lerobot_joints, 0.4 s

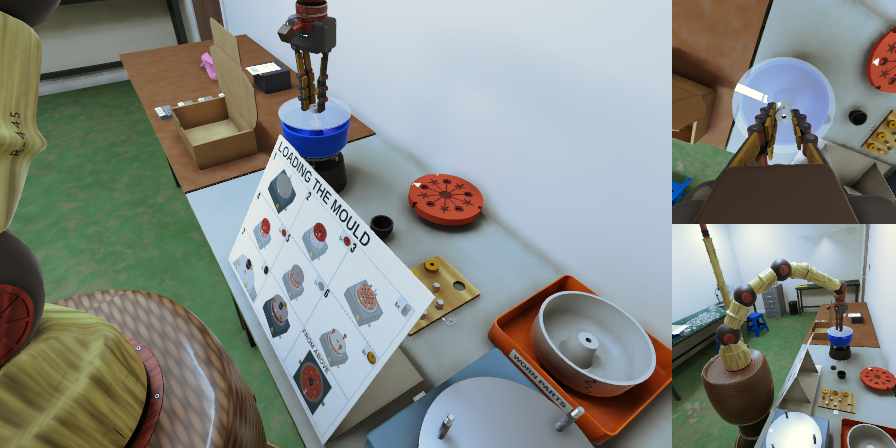R joints -31 38 18 64 0 60 16, 659 375 227, 0 0 -100, 26 -97 0, 23. Torso joints 246. Base. Camera 141 -269 613, 49 54 -69, 74 -67 1
{"j1.pos": -30.8, "j2.pos": 38.2, "j3.pos": 18.5, "j4.pos": 63.5, "j5.pos": 0.0, "j6.pos": 59.7, "j7.pos": 15.7, "grip.pos": 18, "t1.pos": 246.2, "forward.pos": 0.0, "left.pos": 0.0, "turn_left.pos": 0.0}

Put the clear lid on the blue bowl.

{"j1.pos": -30.7, "j2.pos": 38.9, "j3.pos": 19.2, "j4.pos": 63.7, "j5.pos": 0.0, "j6.pos": 58.1, "j7.pos": 15.7, "grip.pos": 1, "t1.pos": 246.2, "forward.pos": 0.1, "left.pos": -0.1, "turn_left.pos": 0.0}
